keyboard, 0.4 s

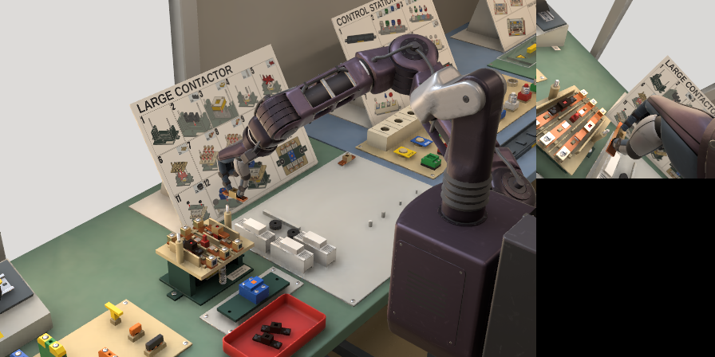R -69 818 1304, 0 100 0, -79 0 61, 6, tips 13 25 104, 13 51 106, 6 37 53, -8 34 48, -18 34 44. Base. Camera 979, 0 52 85, 100 1 0

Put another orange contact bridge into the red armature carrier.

> a46 f32 s44 e3 x6
